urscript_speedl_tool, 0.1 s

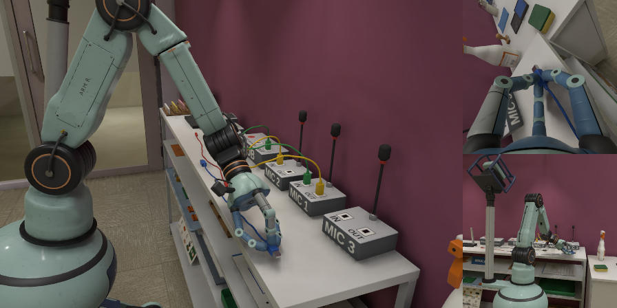R 75 387 542, 37 58 -72, -27 81 51, 10, tips 0 -10 143, 14 4 145, -14 5 145. Base. Camera 424, 0 35 94, 100 0 0

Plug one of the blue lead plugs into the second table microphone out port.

speedl(in_tool([0.005, -0.038, -0.030, 0.00, 0.00, 0.00]), a=5)
rq_move(255)
set_thumb([0.000, 0.000, 0.000])
set_index([0.000, 0.000, 0.000])
set_middle([0.000, 0.000, 0.000])
set_base([0.000, 0.000, 0.00])
